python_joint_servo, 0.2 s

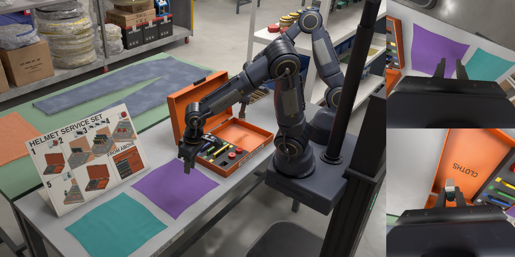R joints -24 38 -3 106 -26 41 15, 442 -55 122, 9 4 -100, -46 89 0, 21. L joints 12 4 -35 110 -11 47 -27, 300 484 181, 10 3 -99, -24 97 0, 25. Torso joints 549. Base. Camera -356 1205 976, 56 -63 -54, -75 -66 0
right.servo_j([-0.426, 0.663, -0.044, 1.852, -0.450, 0.712, 0.255])
right.gripper.move(0.021)
left.servo_j([0.208, 0.075, -0.606, 1.926, -0.195, 0.820, -0.465])
left.gripper.move(0.025)
torso.move(0.549)
base.move(0.000, 0.000, 0.000)

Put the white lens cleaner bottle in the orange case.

right.servo_j([-0.483, 0.702, 0.019, 1.841, -0.473, 0.726, 0.225])
right.gripper.move(0.000)
